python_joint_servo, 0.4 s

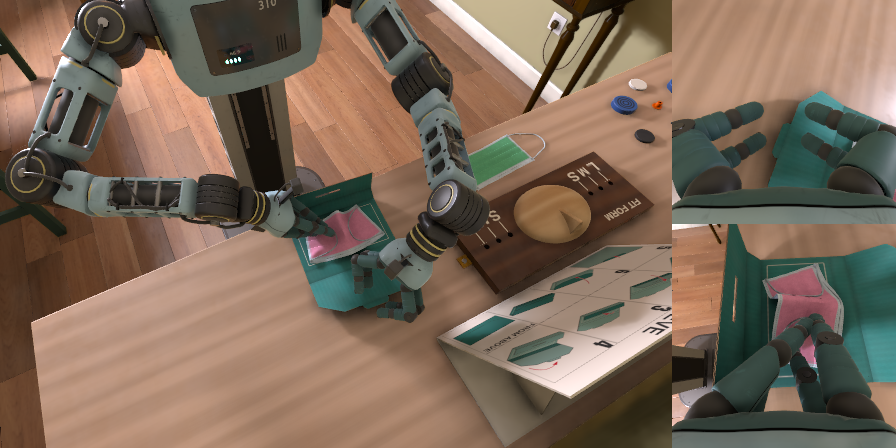R joints 49 48 -64 115 84 -54 61, 424 -18 34, 8 71 -70, 99 -12 0, 0, tips 19 23 127, 19 34 141, -19 9 140, -19 -11 140. L joints 67 10 -49 49 83 -73 44, 635 -6 71, 12 -67 -73, -95 -29 11, 35, tips 18 26 110, 19 -26 110, -19 -26 110, -19 26 110. Torso joints 608. Base. Camera 823 -161 716, -47 23 -85, 43 90 0
right.servo_j([0.855, 0.842, -1.116, 2.016, 1.469, -0.942, 1.062])
right.gripper.move(0.000)
right.move_thumb(0.019, 0.023, 0.127)
right.move_index(0.019, 0.034, 0.141)
right.move_middle(-0.019, 0.009, 0.140)
right.move_ring(-0.019, -0.011, 0.140)
left.servo_j([1.163, 0.170, -0.861, 0.851, 1.447, -1.271, 0.771])
left.gripper.move(0.035)
left.move_thumb(0.018, 0.026, 0.110)
left.move_index(0.019, -0.026, 0.110)
left.move_middle(-0.019, -0.026, 0.110)
left.move_ring(-0.019, 0.026, 0.110)
torso.move(0.608)
base.move(0.000, 0.000, 0.000)

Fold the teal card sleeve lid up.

right.servo_j([0.847, 0.834, -1.126, 2.001, 1.454, -0.934, 1.054])
right.move_thumb(0.019, 0.035, 0.117)
right.move_index(0.019, 0.013, 0.140)
right.move_middle(-0.019, 0.014, 0.140)
right.move_ring(-0.019, -0.010, 0.140)
left.servo_j([1.180, 0.126, -0.862, 0.758, 1.455, -1.280, 0.743])
left.gripper.move(0.040)
left.move_thumb(0.019, 0.029, 0.112)
left.move_index(0.019, -0.029, 0.112)
left.move_middle(-0.019, -0.028, 0.112)
left.move_ring(-0.019, 0.029, 0.112)
torso.move(0.607)
